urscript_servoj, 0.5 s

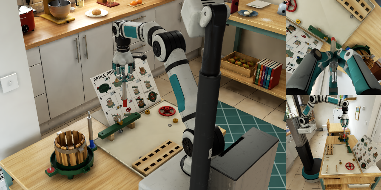R joints 18 37 69 0 74 -89, 673 -204 384, 0 -1 -100, 33 94 0, 14, tips 0 -14 146, 14 -5 147, 9 13 146, -9 12 146, -14 -4 146. Torso joints 864. Base. Camera -493 864 1251, 60 -61 -52, -72 -70 0
servoj([0.3215, 0.6426, 1.2047, -0.0045, 1.2875, -1.5520])
rq_move(233)
set_thumb([0.000, -0.014, 0.146])
set_index([0.014, -0.005, 0.147])
set_middle([0.009, 0.013, 0.146])
set_ring([-0.009, 0.012, 0.146])
set_little([-0.014, -0.004, 0.146])
set_torso([0.864])
set_base([0.000, 0.000, 0.0000])

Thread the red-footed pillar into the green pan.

servoj([0.0868, 0.5868, 1.2414, 0.0013, 1.3083, -1.5499])
rq_move(255)
set_thumb([0.000, 0.007, 0.132])
set_index([-0.015, 0.004, 0.126])
set_middle([-0.008, -0.011, 0.125])
set_ring([0.010, -0.012, 0.124])
set_little([0.011, 0.005, 0.128])
set_base([0.000, 0.000, -0.0004])
